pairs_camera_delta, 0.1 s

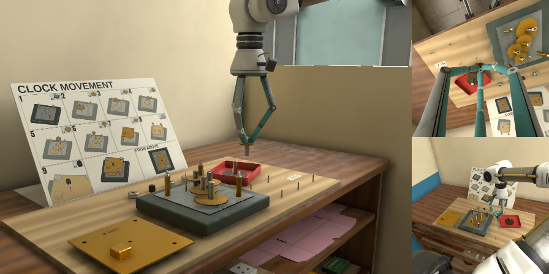R 96 3 906, 0 98 19, -100 -1 3, 7, tips 0 -9 199, 9 5 199, -9 5 199. Base. Camera 320, 0 -98 -20

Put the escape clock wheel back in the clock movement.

position x=-27 y=-11 z=-21 rotation rx=+0.0 ry=+0.0 rz=-0.1 grip=-7 thumb thumb_x=+0 thumb_y=+6 thumb_z=-2 index index_x=-7 index_y=-4 index_z=-3 middle middle_x=+8 middle_y=-5 middle_z=-3 | base forward=+0 left=+0 turn_left=+0.0
